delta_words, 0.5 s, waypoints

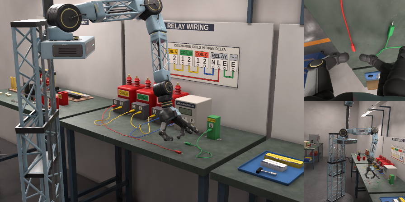R 122 693 1916, 23 94 -27, 85 -6 52, 26, tips 0 -26 158, 30 125 157, 0 24 160, -30 125 157. Base. Camera 763, 0 24 97, 100 0 0

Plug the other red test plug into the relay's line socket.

R right 4 down 16 near 8 tipaway 0 close 1t500500500i500500500m500500500
